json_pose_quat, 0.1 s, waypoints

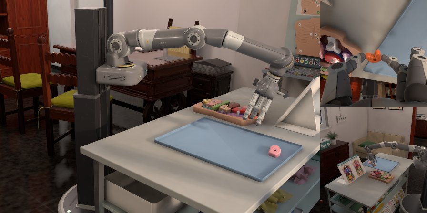R 732 -103 910, -33 3 -94, -12 -99 1, 43, tips 0 -35 175, 30 108 170, 0 31 177, -30 94 177. Base. Camera 596 -1759 1450, -17 93 -31, 98 19 4
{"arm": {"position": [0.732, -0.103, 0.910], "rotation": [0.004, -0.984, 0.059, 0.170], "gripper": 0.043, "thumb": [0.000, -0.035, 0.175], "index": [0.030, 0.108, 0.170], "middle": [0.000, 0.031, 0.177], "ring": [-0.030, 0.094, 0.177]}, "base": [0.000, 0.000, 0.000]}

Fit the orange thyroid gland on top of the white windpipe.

{"arm": {"position": [0.737, -0.071, 0.909], "rotation": [0.025, -0.973, 0.152, 0.170], "gripper": 0.029, "thumb": [0.000, -0.022, 0.172], "index": [0.030, 0.109, 0.170], "middle": [0.000, 0.011, 0.171]}}
